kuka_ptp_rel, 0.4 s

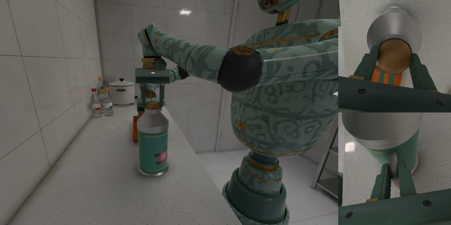R joints 76 39 -85 82 -76 59 99, 527 -82 160, 0 75 -66, 100 -1 0, 14. L joints 86 2 -65 68 124 -139 -158, 528 3 269, 0 1 -100, 100 -4 0, 49. Torso joints 360. Base. Camera 585 541 412, -20 -93 -31, -98 21 2

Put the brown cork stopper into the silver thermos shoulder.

R: PTP_REL {A1 0.06, A2 0.01, A3 -0.06, A4 0.07, A5 -0.08, A6 -0.11, A7 0.47}
R: GRIP(53.6)
L: PTP_REL {A1 -0.10, A2 -0.18, A3 0.13, A4 -0.28, A5 -0.26, A6 0.11, A7 -0.25}
L: GRIP(78.5)
